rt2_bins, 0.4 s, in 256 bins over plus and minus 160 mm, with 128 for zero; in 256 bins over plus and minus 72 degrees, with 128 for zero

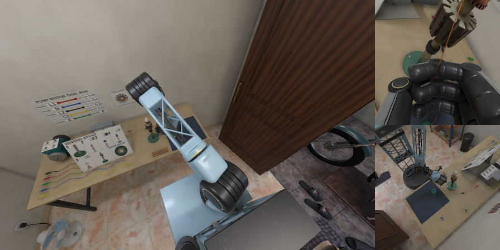R 756 130 157, 63 46 -62, 77 -49 41, 0, tips 0 5 158, 30 -25 124, 0 -21 120, -30 -25 119. Base. Camera 9 172 1092, 57 -26 -78, -42 -91 0

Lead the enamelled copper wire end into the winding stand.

0 111 150 119 142 139 92 255 128 128 128 128 128 128 128 128 128 128 128 128 128 128 128
